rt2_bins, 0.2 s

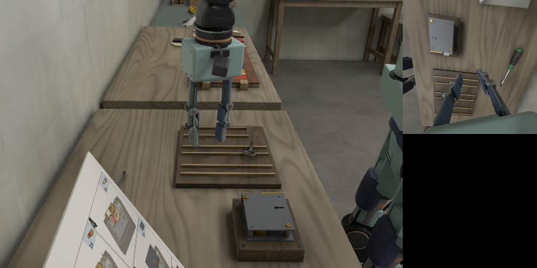R 504 368 172, 4 -5 -100, 82 57 1, 44. Base. Camera 376 1044 520, 18 -87 -46, -98 -21 1

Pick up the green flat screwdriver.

0 147 120 124 126 127 199 173 128 128 128
